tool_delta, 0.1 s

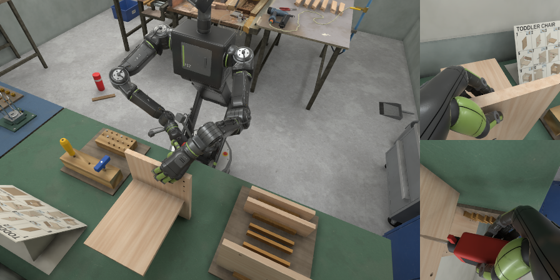R -78 847 611, 29 -41 -86, 44 86 -26, 36, tips 13 18 125, 21 69 125, 4 70 125, -12 70 122, -28 70 109. L -138 690 433, -58 79 22, 43 7 90, 11, tips 19 -34 124, 23 -60 125, 6 -60 125, -13 -59 121, -27 -58 110. Base. Camera 1778, 4 77 64, 100 -6 0

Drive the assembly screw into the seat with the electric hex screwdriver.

R506497506502501501485t509540486i499482494m501486495r500495499l500497500 L486502518498499495490t504451468i496529485m499515493r501507497l500504499 B500500500
